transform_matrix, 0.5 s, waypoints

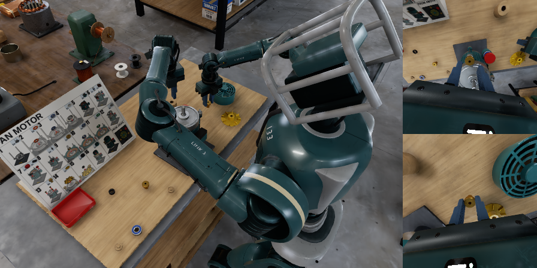R 511 -267 76, 0 0 -100, -30 -95 0, 24. L 530 -30 268, 1 0 -100, -41 -91 0, 35. Base. Camera -4 547 979, 36 -54 -76, -81 -58 3
right matrix: 0.954 -0.301 0.003 0.511 -0.301 -0.954 -0.003 -0.267 0.004 0.002 -1.000 0.076; gripper: 0.024
left matrix: 0.914 -0.407 0.008 0.530 -0.407 -0.914 0.001 -0.030 0.007 -0.005 -1.000 0.268; gripper: 0.035
base: 0.000 0.000 0.000

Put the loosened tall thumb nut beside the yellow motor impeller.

right matrix: 0.939 -0.344 0.004 0.512 -0.344 -0.939 -0.003 -0.267 0.005 0.002 -1.000 0.042; gripper: 0.000
left matrix: 0.915 -0.404 0.013 0.530 -0.404 -0.915 -0.001 -0.029 0.012 -0.004 -1.000 0.268
